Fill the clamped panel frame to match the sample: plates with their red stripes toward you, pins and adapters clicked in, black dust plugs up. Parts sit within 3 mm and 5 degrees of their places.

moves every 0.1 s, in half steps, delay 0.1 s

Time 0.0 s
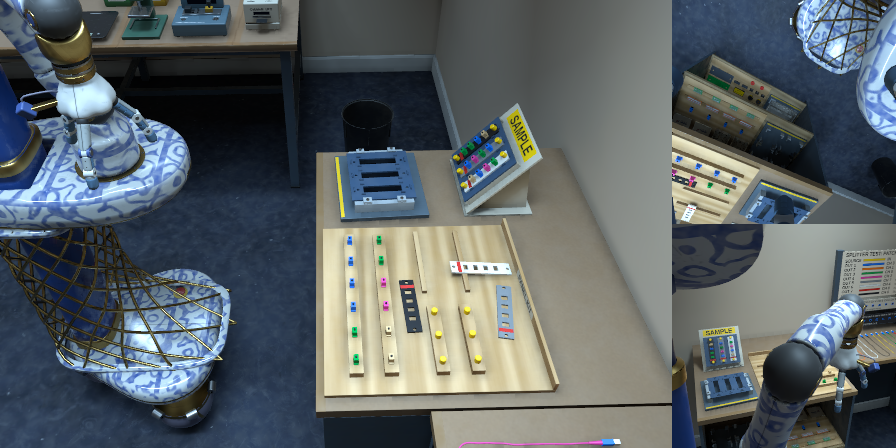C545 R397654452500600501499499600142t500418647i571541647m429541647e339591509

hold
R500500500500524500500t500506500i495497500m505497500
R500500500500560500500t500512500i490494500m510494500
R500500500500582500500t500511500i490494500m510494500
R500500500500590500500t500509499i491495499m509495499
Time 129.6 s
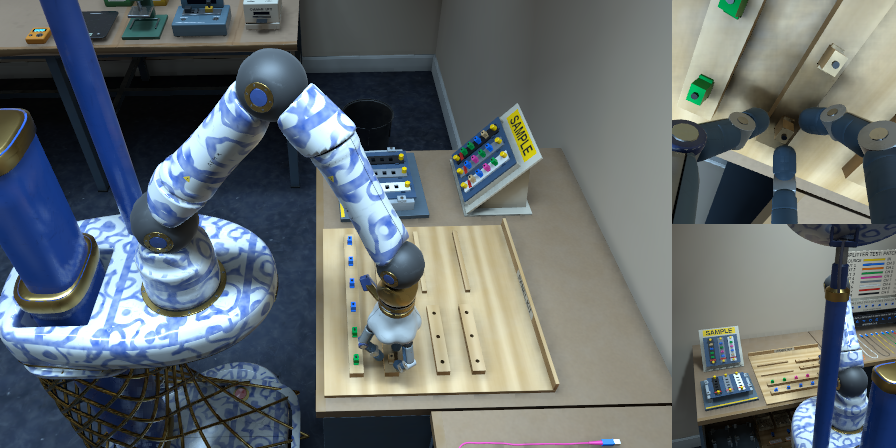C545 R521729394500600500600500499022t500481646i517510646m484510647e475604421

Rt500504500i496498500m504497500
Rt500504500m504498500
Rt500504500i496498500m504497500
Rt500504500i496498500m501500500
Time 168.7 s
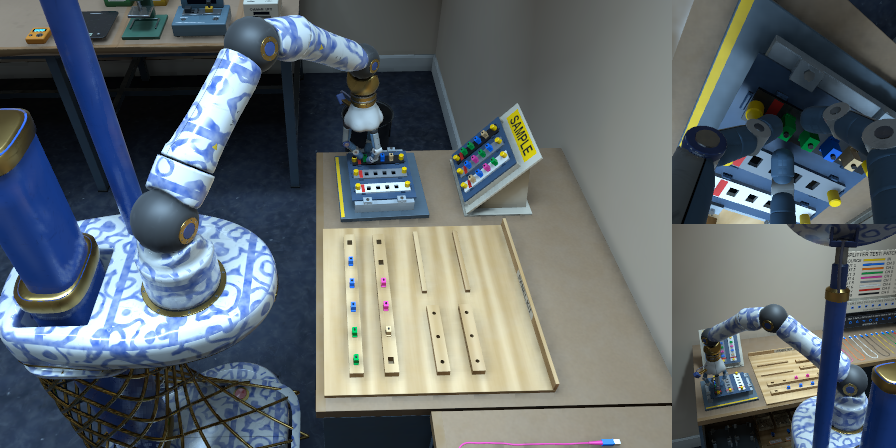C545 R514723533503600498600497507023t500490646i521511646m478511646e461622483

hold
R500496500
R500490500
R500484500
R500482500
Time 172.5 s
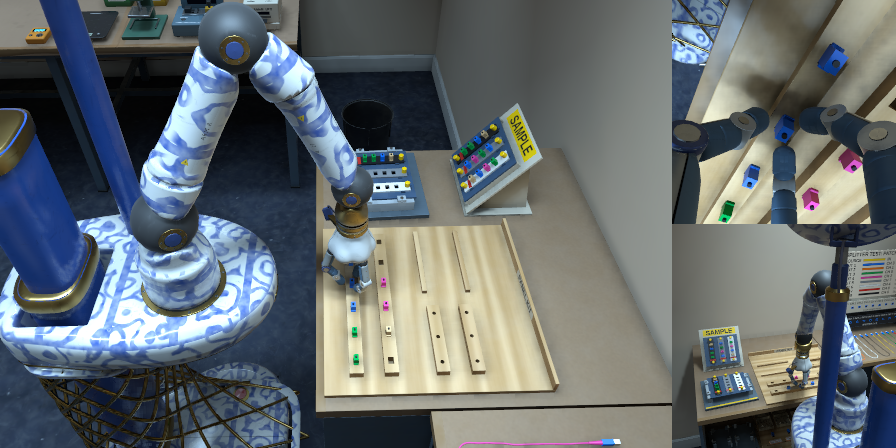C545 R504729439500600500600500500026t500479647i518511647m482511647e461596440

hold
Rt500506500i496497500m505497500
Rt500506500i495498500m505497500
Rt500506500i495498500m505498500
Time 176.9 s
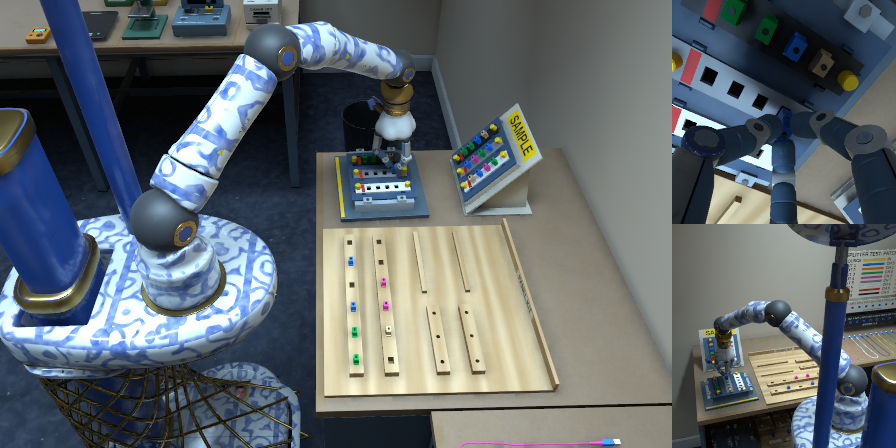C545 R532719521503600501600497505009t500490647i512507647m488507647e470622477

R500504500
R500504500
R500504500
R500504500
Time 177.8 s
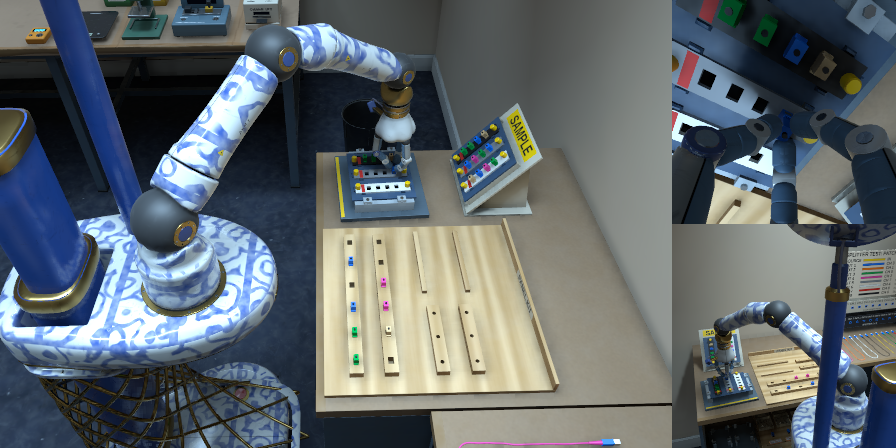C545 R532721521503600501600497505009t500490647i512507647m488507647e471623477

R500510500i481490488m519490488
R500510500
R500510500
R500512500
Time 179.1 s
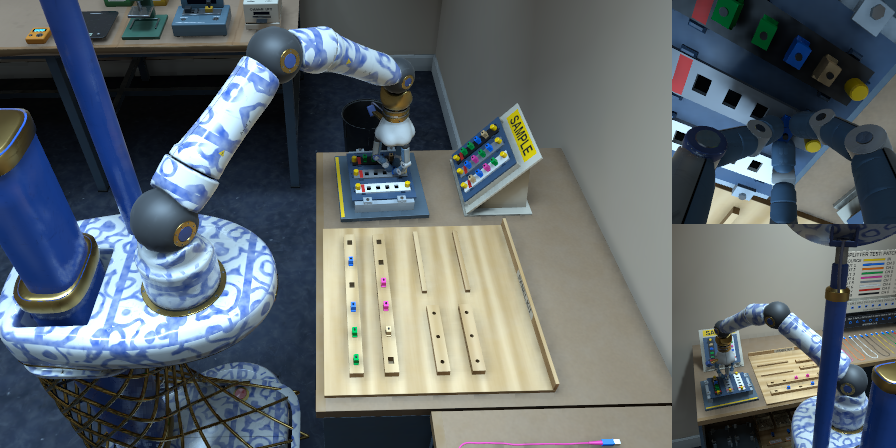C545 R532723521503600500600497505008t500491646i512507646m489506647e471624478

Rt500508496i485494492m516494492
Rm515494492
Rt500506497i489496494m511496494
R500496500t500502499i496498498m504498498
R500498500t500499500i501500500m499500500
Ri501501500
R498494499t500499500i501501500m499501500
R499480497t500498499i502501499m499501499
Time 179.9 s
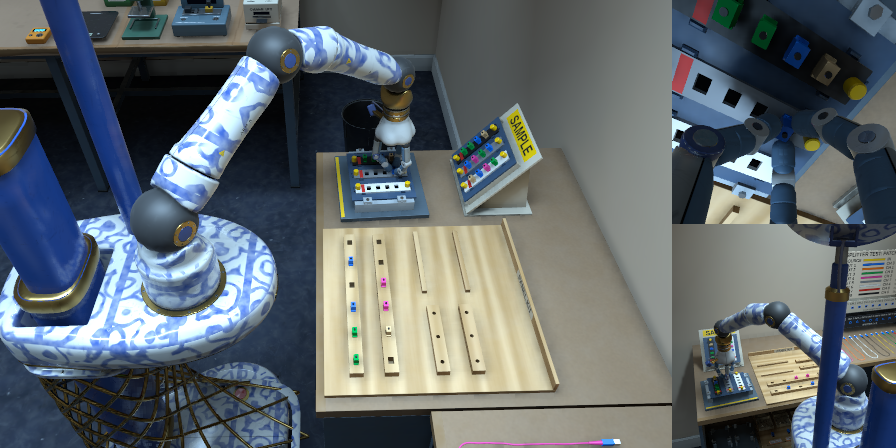C545 R532722521503600501600497505012t500489647i514508647m486507647e471624477

R497468490t500493499i504503499m496503499
R490474462499500502500t500491500i505503500m495503500
R482486430e481456470
R478494407m498501500
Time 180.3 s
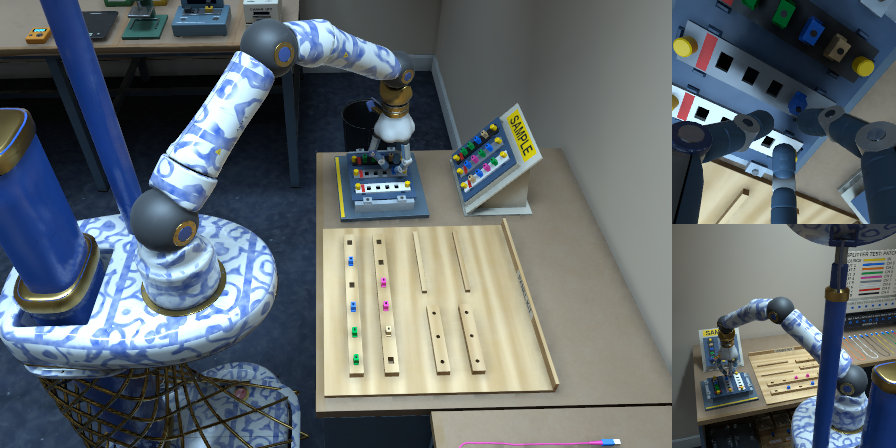C545 R530718515502600501600498505023t500481646i517510646m483510647e469619475

R475496398499502502500
R474498393
R474498393497502501500
R473500393497502501500
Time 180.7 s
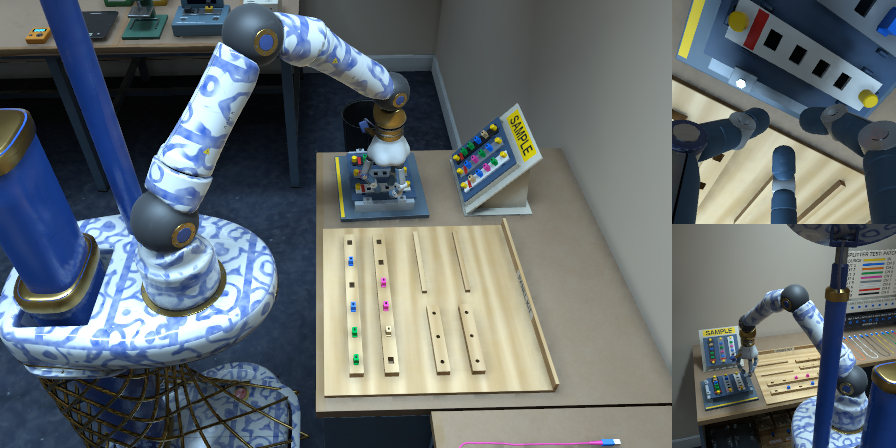C545 R525717493502600501600498504026t500480646i518511646m482510646e465608464

R473500391
R475500391499502502500
R474500393
R474500393
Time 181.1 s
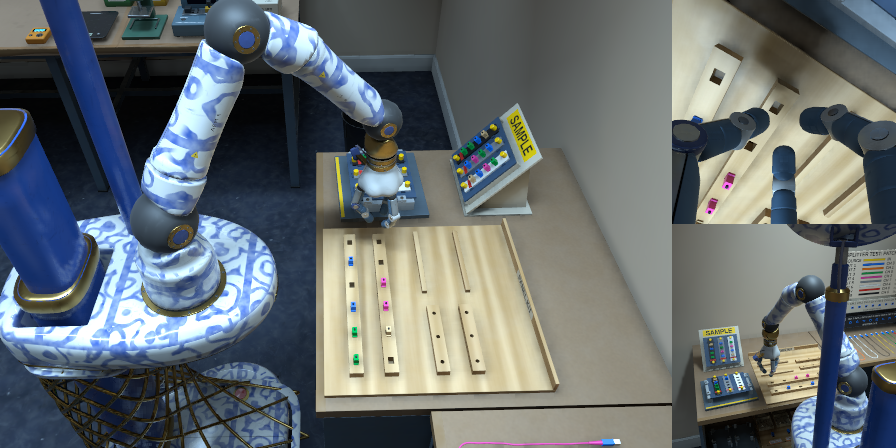C545 R519717469502600501600498503026t500479646i518511646m482510646e461600452

R474498393497502503500
R475498391
R473500391
R473500393499502502500
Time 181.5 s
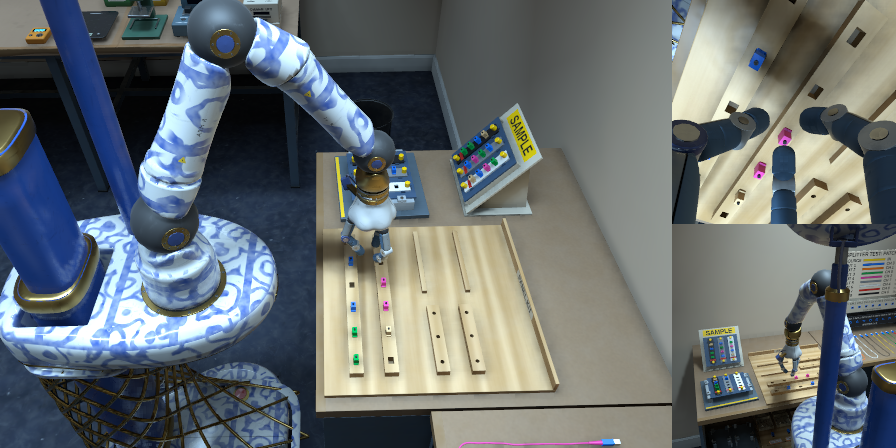C545 R512717442501600501600499502026t500479646i518511646m482510646e457594439

R474500395
R476504396497502501500
R476508400
R480516414
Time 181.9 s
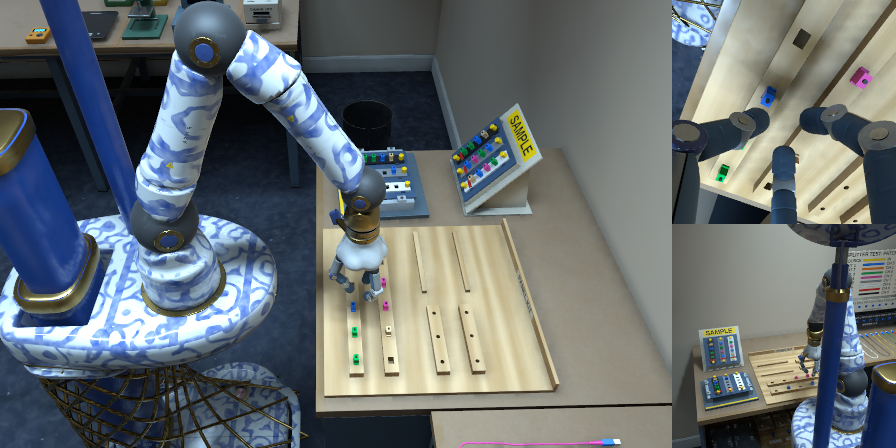C545 R507717422501600500600499501026t500479646i518511646m482510646e455592432

R484526431499502502500
R490536456e536514494
R497542480e540518501
R498536495
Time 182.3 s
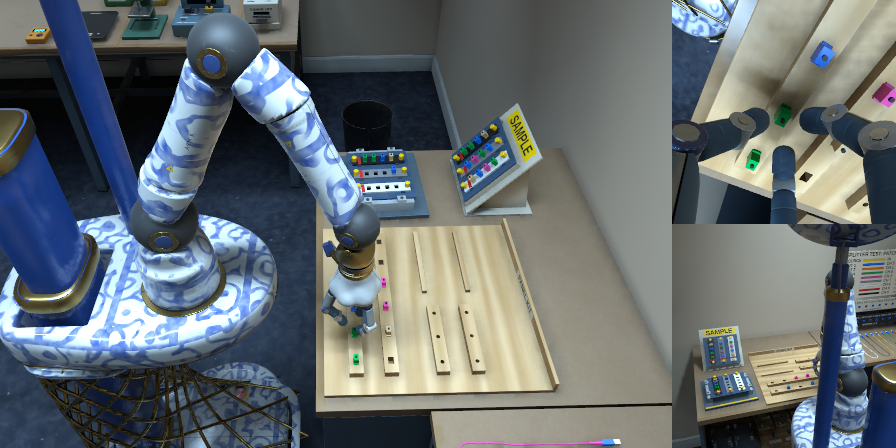C545 R504724409500600501600500500026t500479646i518511646m482510646e460594427

R498526499
R500512500
hold
hold
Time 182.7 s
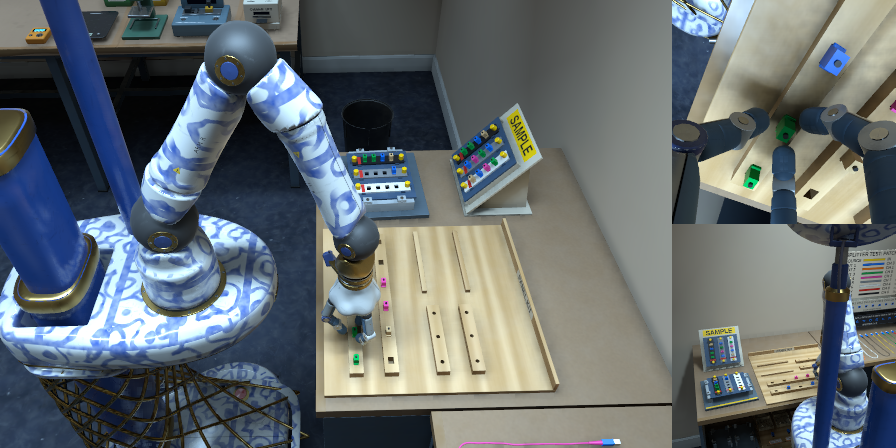C545 R504729409500600500600500500026t500479646i518511646m482510646e465597427

Rt500502500i498499500m502499500
Rt500505500i496498500m504498500
hold
Rt500505500i496497500m504498500
Rt500505500i496497500m504498500
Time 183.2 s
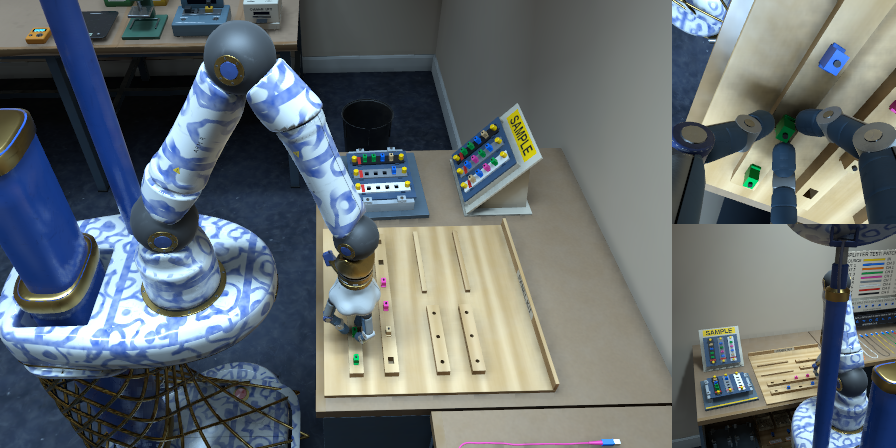C545 R504729409500600500600500500018t500484646i515509646m485509647e465597427

Rt500505500i496497500m504498500
Rt500505500i496498500m504497500
Rt500505500i500501500m500500499
Rt500501499i497498498m503498498
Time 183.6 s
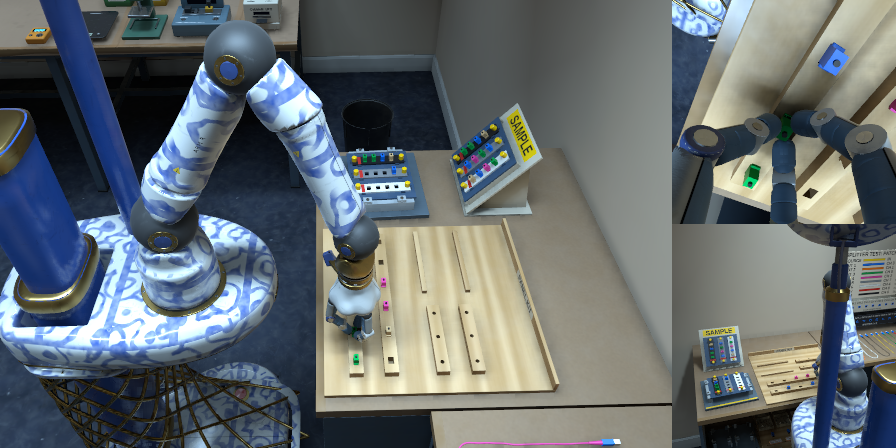C545 R504728409500600500600500500011t500490647i513507647m487507647e465597427

Rt500504497i492496496m508496496
Ri491494495m509495496
Ri492496496
hold
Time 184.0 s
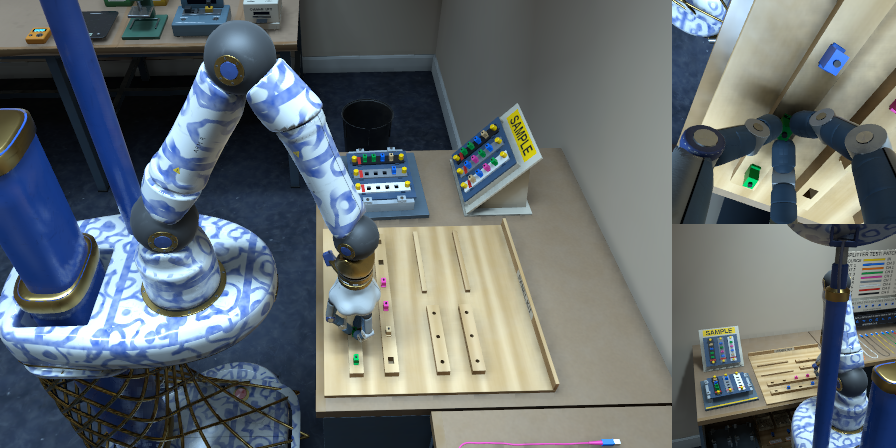C545 R504729409500600500600500500009t500490646i512506646m488506646e465597427

hold
R500484500m508497497
R499464502
R500448513
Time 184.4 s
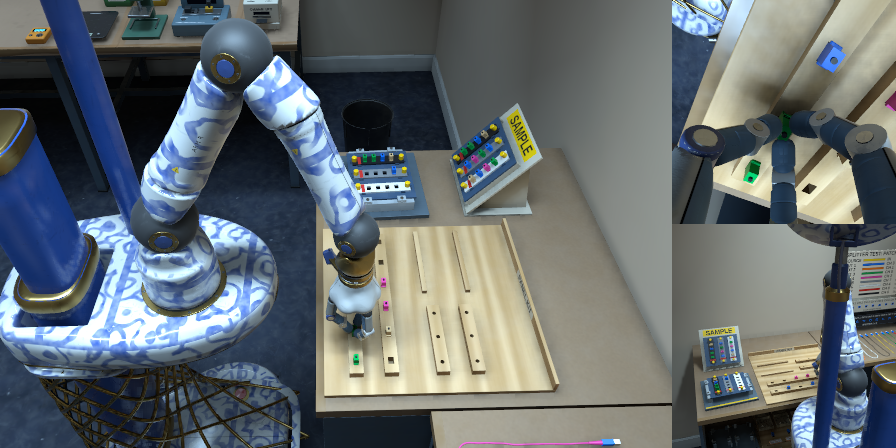C545 R504725409500600500600500500009t500490646i512506646m488506647e462595427

R505442527
R512448555
R518462581500498500500
R520478594
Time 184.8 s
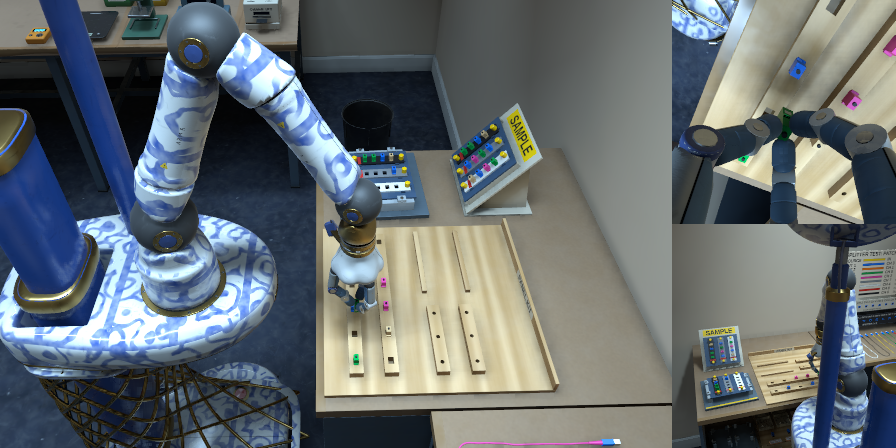C545 R506714421501600500600499500009t500490646i512506646m488507647e452591431

R520490598
R519496600501500498500
R519498602
R519500600
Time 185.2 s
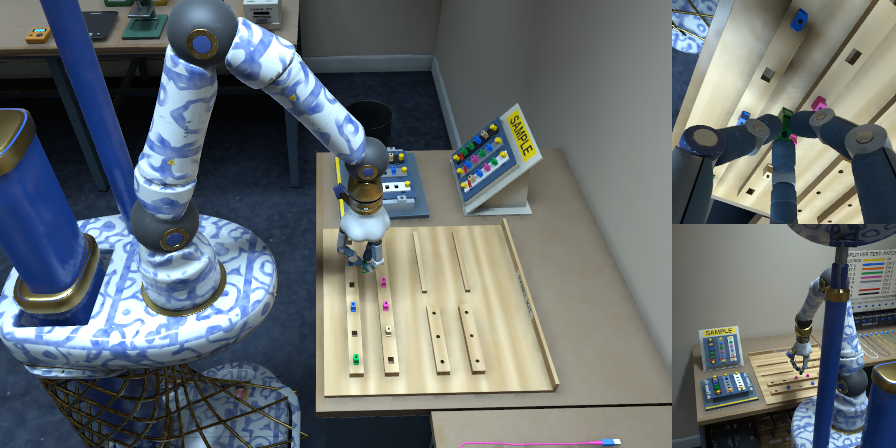C545 R511712443501600499600499501009t500490646i512506646m488507647e453592438

R521500601501498498500
R519500600
R519500600503498499500
R519500600
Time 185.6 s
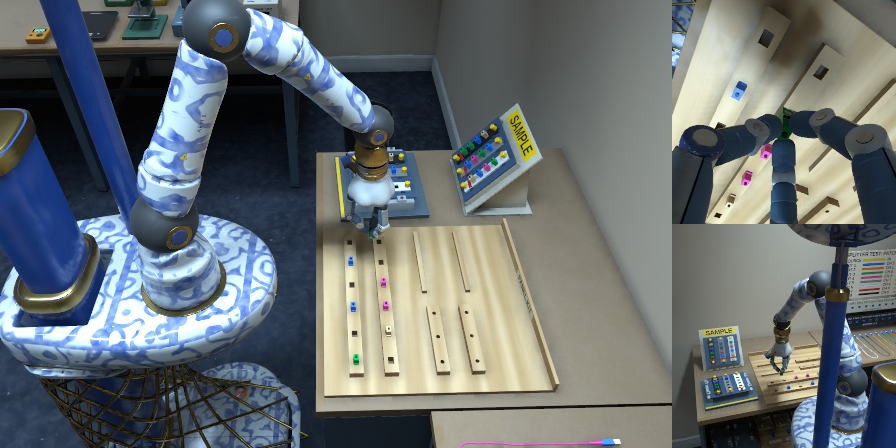C545 R515712465502600499600498502009t500490646i512506646m488507647e456596447

R519500600
R519500600
R519500600501498498500e511530553
R519500600e510532555
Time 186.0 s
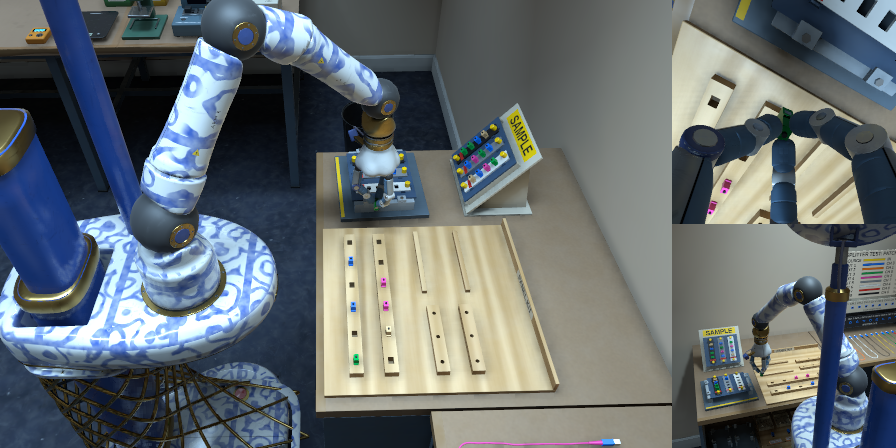C545 R519713485501600499600499502009t500490646i512506646m488507647e459600455

R520500598
R520502594503500497500
R518502587503498497500
R515504577
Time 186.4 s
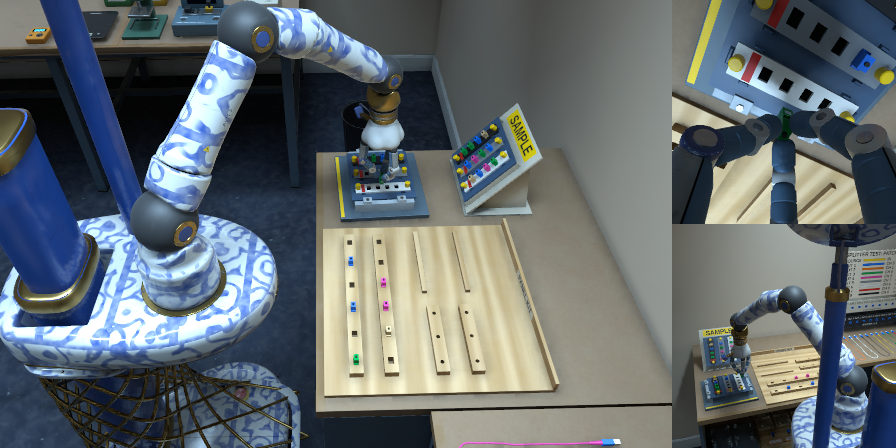C545 R524713508503600499600498503009t500490646i512506646m488507647e463610469

R513508564
R510512548
R507518534
R504520518
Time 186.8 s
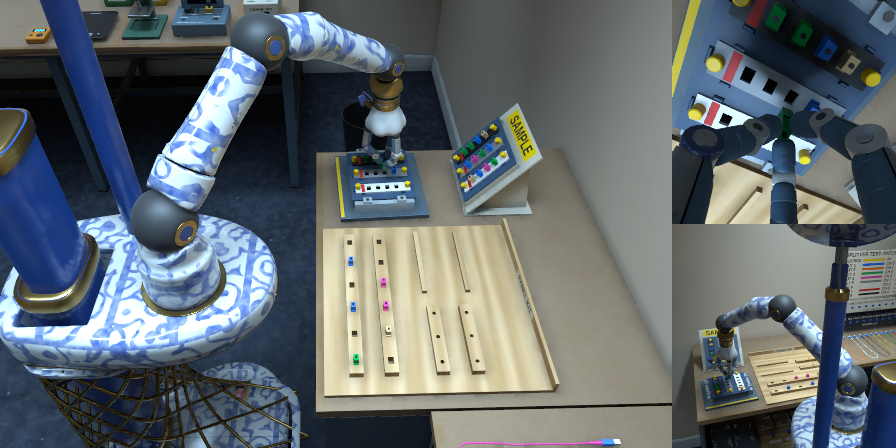C545 R526716520503600500600497503009t500490646i512506646m488507647e466618475

R502518505
R501512498
hold
hold
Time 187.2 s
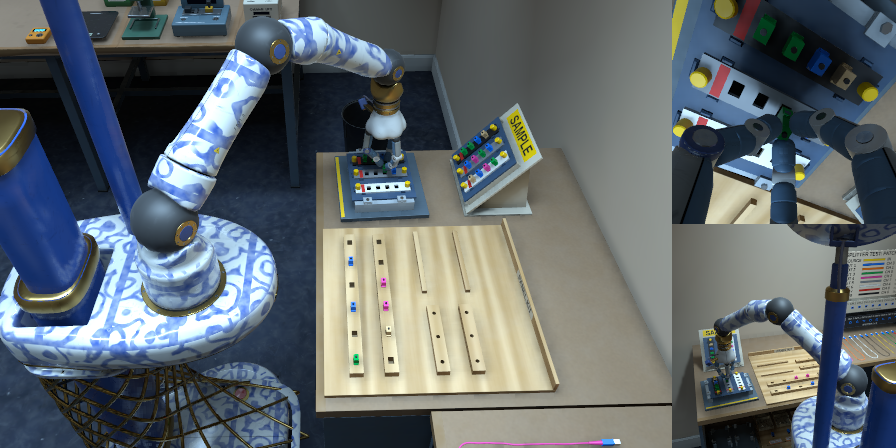C545 R526719521503600500600497504009t500490646i512506646m488507647e467619476

Ri492498497m509497496
hold
R500500500496504501500
R502500501493506502500
R502502501497504503500
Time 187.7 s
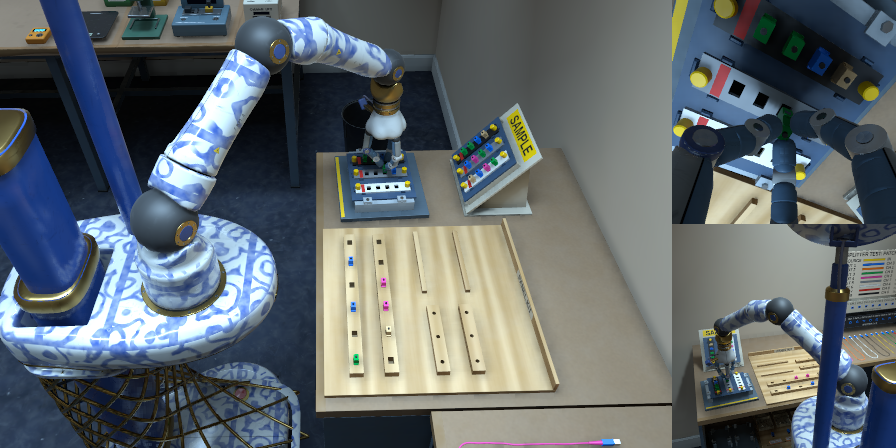C545 R526718520503600499600497502009t500490646i512507647m489507647e467619477

R501504498499502502500
R501504498
R500504500
R500504500
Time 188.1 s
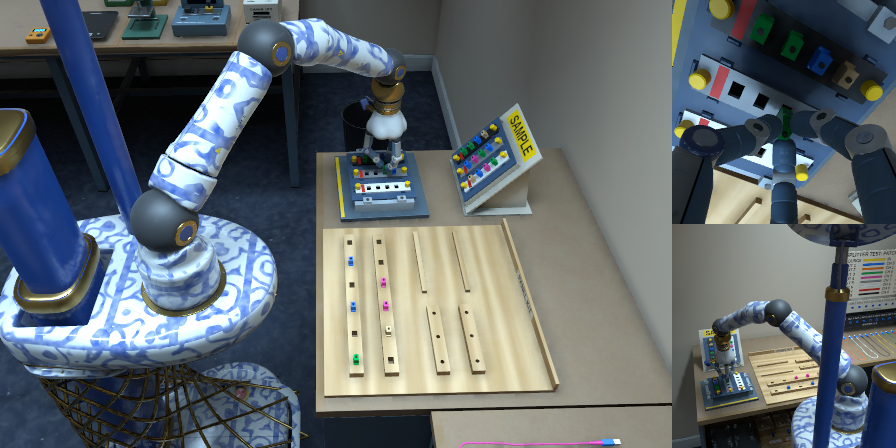C545 R526719521501600497600499500009t500490646i512507647m489507647e468621478

R500506500
hold
hold
hold
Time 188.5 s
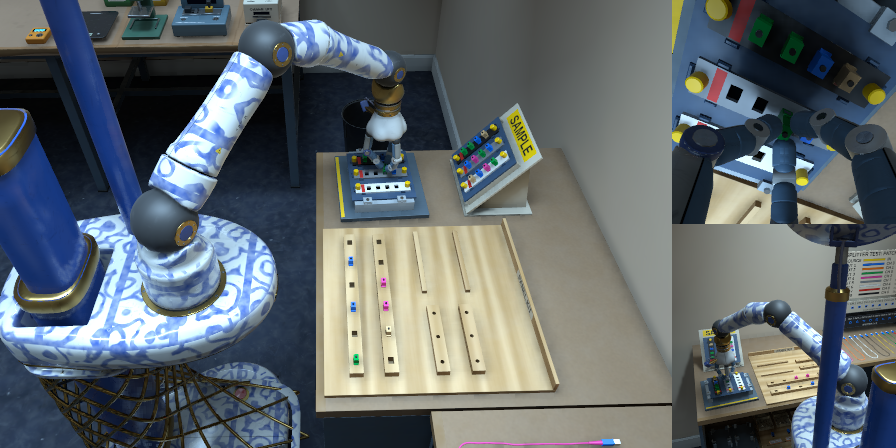C545 R526720521501600497600499500009t500490646i512507647m489507647e468621478

R500504500t500507496i487494493m513494492
R500508500t500512494i481491489m518491488
R500510500m519490488
R500510500i481491489m518491489
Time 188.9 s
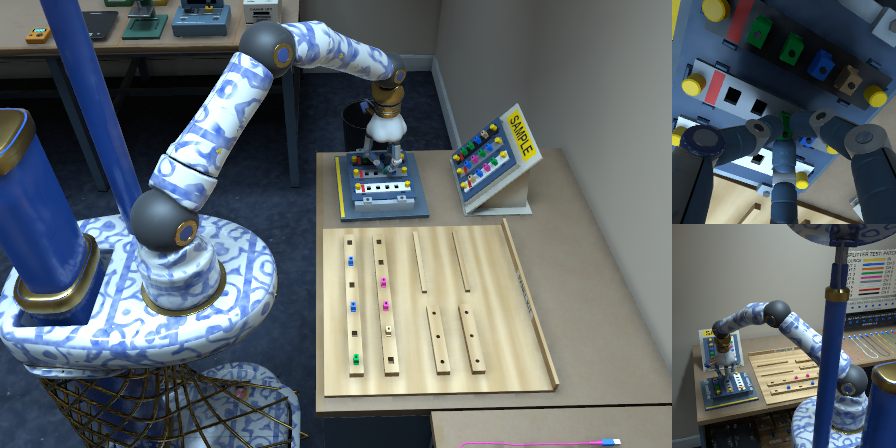C545 R526722521501600497600499500008t500491646i512506647m489506646e468622478

R500512500
R500512500
R500514500i481492489
R500516500
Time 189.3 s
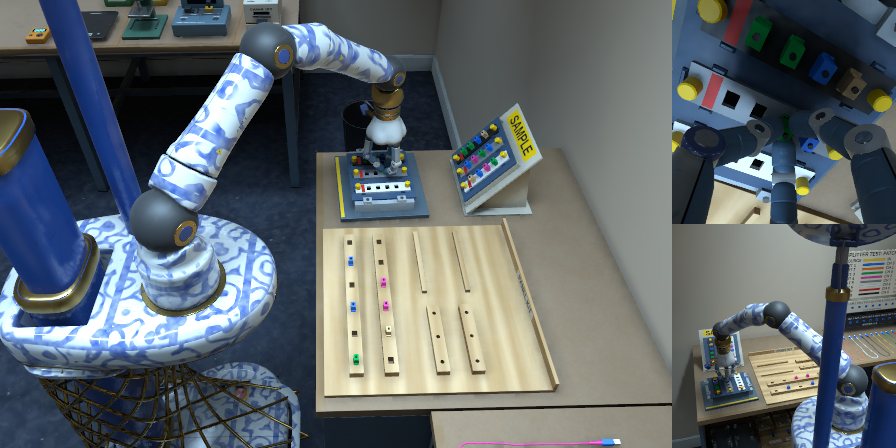C545 R526723521502600497600498500007t500491645i512506646m489506646e468623479

R500516500
hold
hold
R500502500i482493490m518492490
R500492500
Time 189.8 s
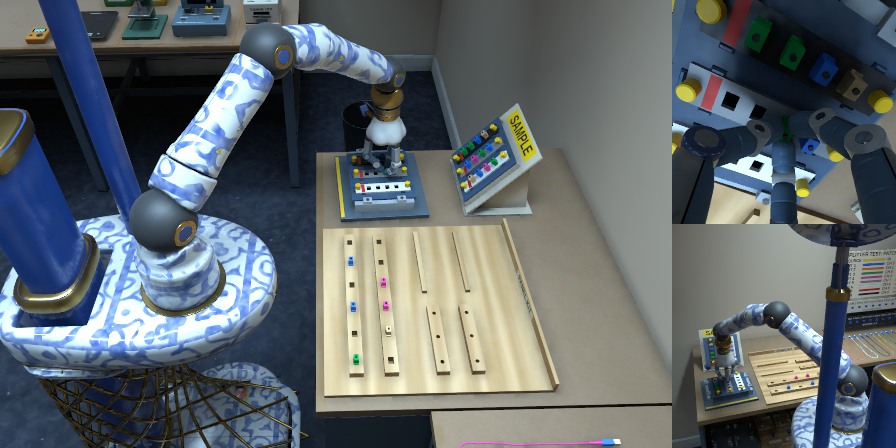C545 R526723521502600497600498500007t500491645i512506646m489506646e468623478

R500492500t500509495i483494491m517493490
Rm516493490
Rt500509495i484495491m516494491
Rt500508496i485495492m515494492
Rt500506497i488496494m511496494
R500498500t500502499i496498498m504498498
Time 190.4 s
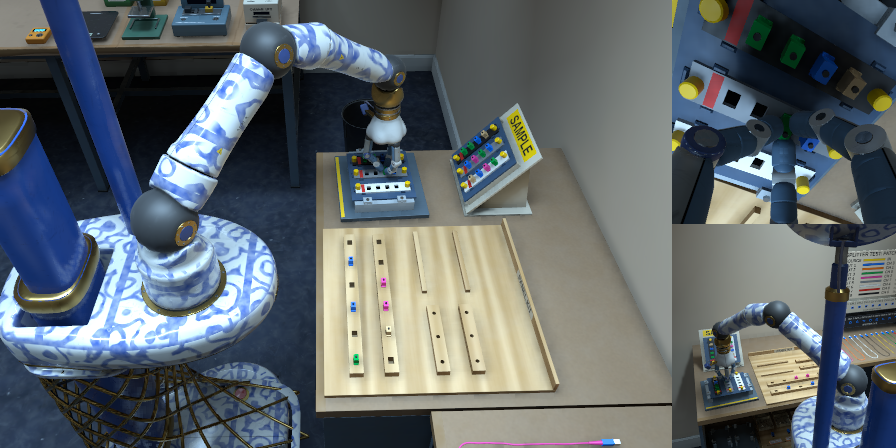C545 R526723521501600497600499500008t500490646i512506647m489506646e468622478

Rt500499500i501500500m499500500
Ri501501500m499500500
R500494500t500499500i501501500m499501500
R501482498t500498499i502501499m499501499
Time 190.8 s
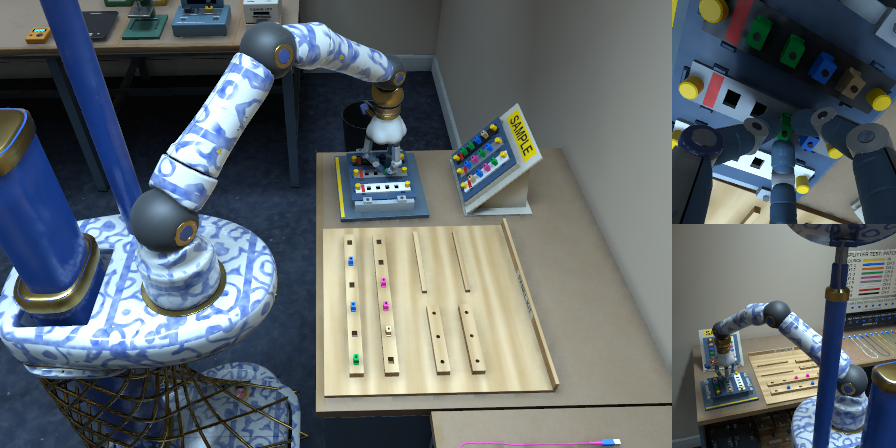C545 R526722521501600497600499500012t500489646i514507647m487507647e468622478

R501470492t500493500i504503500m496503500
R497474467t500492500i504503500m495503500
R494486439
R494494417t500496500
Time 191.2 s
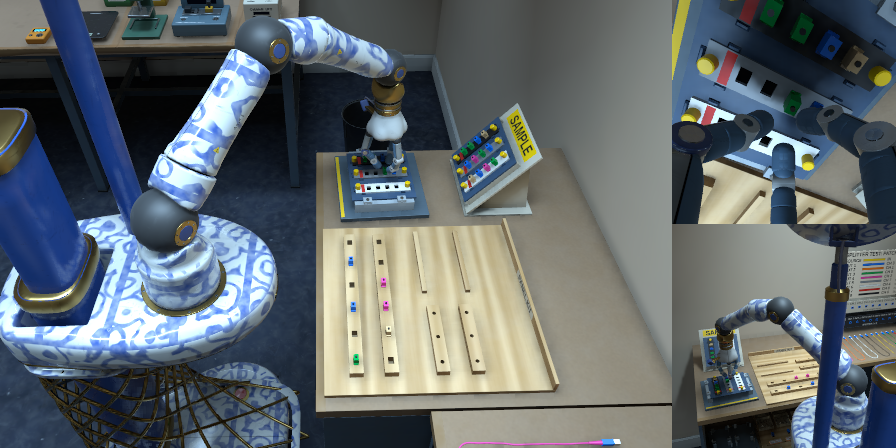C545 R526718516502600497600498501022t500482646i517509647m483509647e467619476

R492496404m499501500
R492498397501500503500
R492498397
R492500397
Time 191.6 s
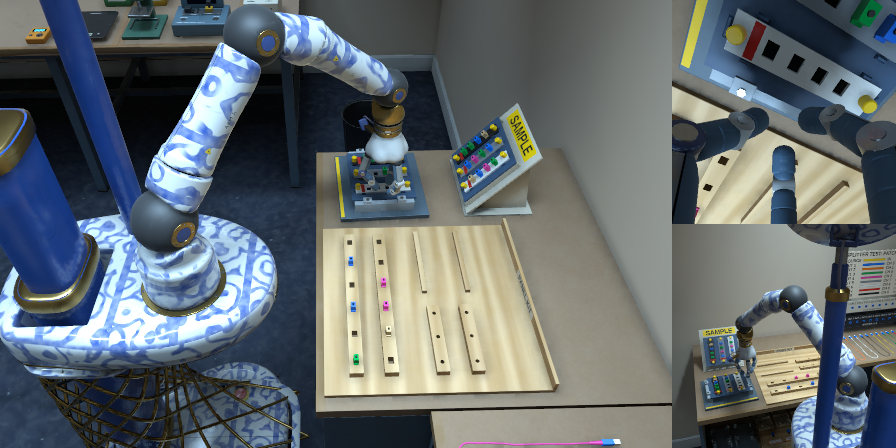C545 R524717492501600499600499501026t500479646i518510647m482510647e465607462

R492500397
R493500395499502502500e491476459
R493498395
R492498397
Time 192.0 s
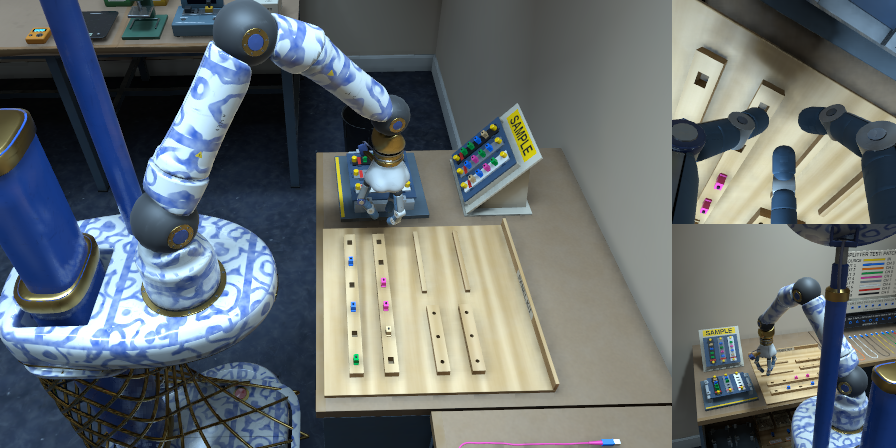C545 R522717469501600499600499500026t500479646i518510647m482510647e463601452

R491502399499500502500
R492506404
R494510411
R493518423500500500500
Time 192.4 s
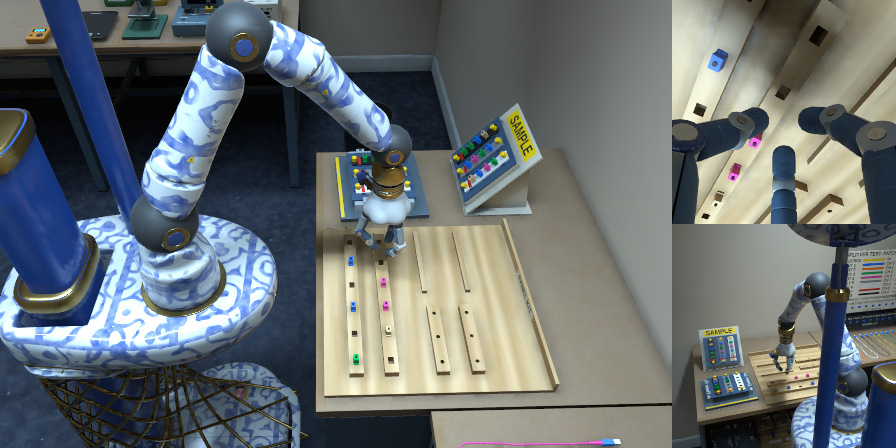C545 R521718448500600499600500500026t500479646i518510647m482510647e463598443

R494528440
R498536465
R501538485
R499532496500500500500
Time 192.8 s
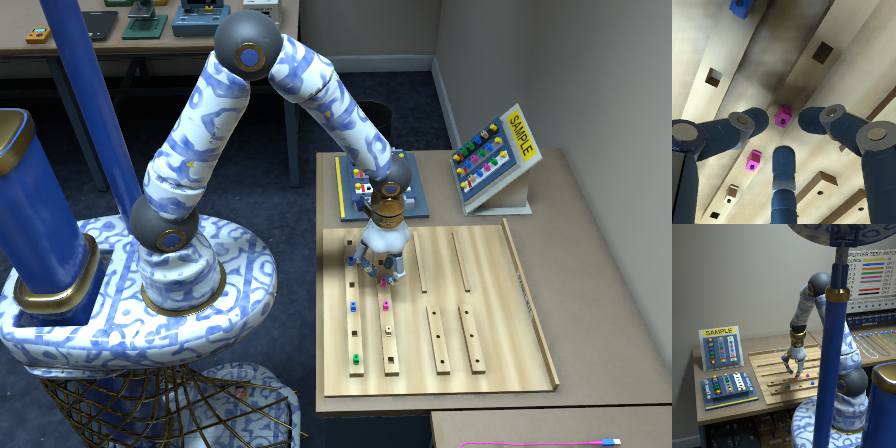C545 R520726439500600500600500500026t500479646i518510647m482511647e468600440

R498522499
R500512500
hold
hold
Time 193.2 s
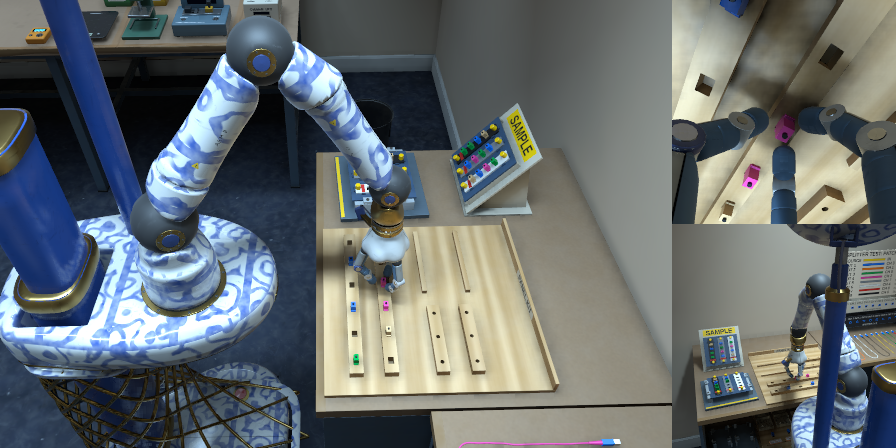C545 R520729439500600500600500500026t500479646i518510647m482511647e470602440

hold
Rt500504501i495498500m504497500
hold
Rt500505500i495497500m505497500
Rt500506500i495497500m505498500
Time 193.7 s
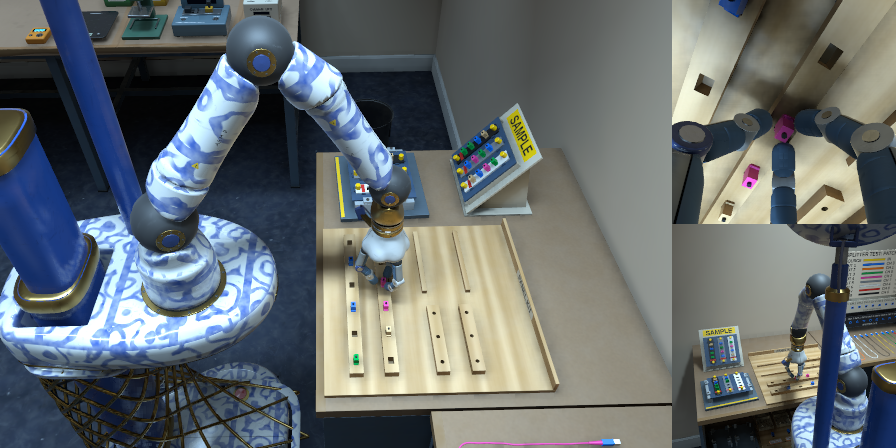C545 R520729439500600500600500500019t500482647i514509647m485508647e470602440

Rt500506500i495497500m505498500
Rt500505500i497498500m503499500
Rt500506499i500500499m500500499
Rt500502499i495498498m504498498
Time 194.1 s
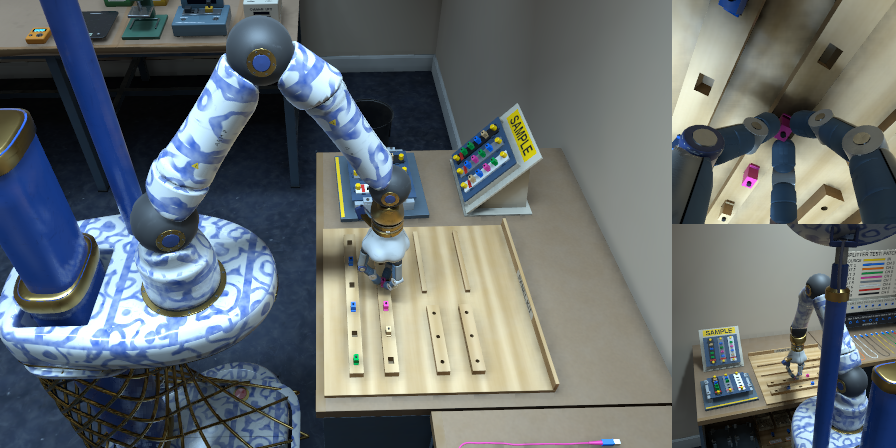C545 R520729439500600500600500500011t500488647i512507648m487507648e470601440

Rt500505497i491495495m509495495
Ri490494495m510494495
Rt500505497
Rm509496496
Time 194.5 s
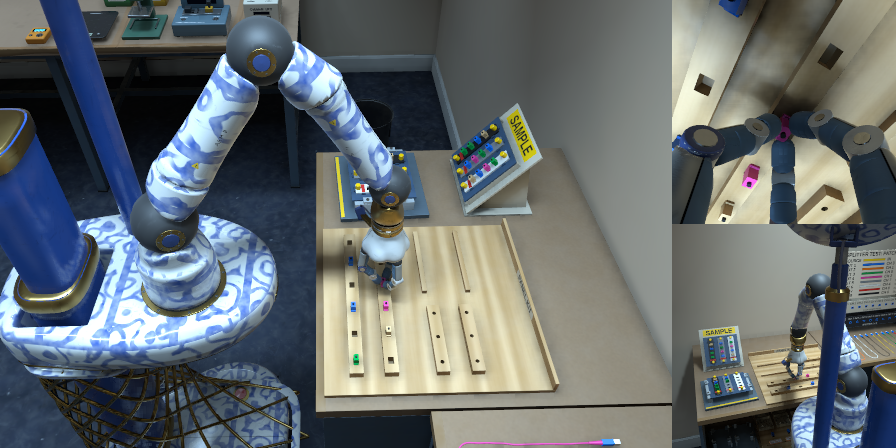C545 R520729439500600500600500500009t500489647i511506647m488506647e470602440

hold
hold
R498482499
R499464502
